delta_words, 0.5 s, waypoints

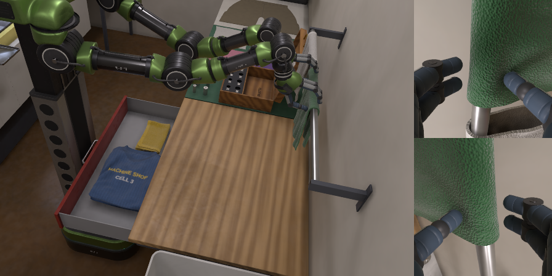R 428 757 944, 81 56 -17, 55 -83 -12, 43, tips 0 -31 146, 12 29 147, -12 29 147. L 460 759 1121, 92 34 -20, -33 94 8, 43, tips 0 31 145, 12 -29 147, -12 -29 147. Base. Camera 2128, 6 71 70, 100 -9 0

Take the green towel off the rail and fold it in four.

R right 0 close 17t500509500i500491500m500491500 L right 0 close 17t500491500i500509500m500509500 B500500500
